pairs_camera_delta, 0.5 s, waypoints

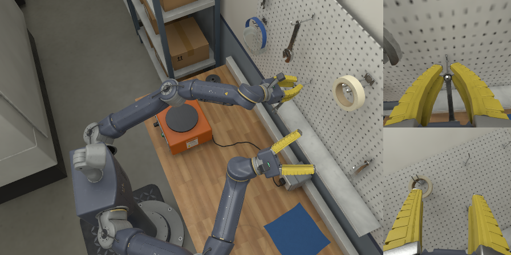R 372 74 1029, 87 -34 -35, 37 93 4, 99. L 420 -169 1282, 90 -23 37, 39 80 -46, 15. Camera 1739, -7 -48 -88

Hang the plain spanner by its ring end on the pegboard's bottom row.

R: position x=+0 y=+0 z=+0 grip=-1 | L: position x=+6 y=+0 z=+5 rotation rx=+3.5 ry=+7.1 rz=-4.3 grip=-8
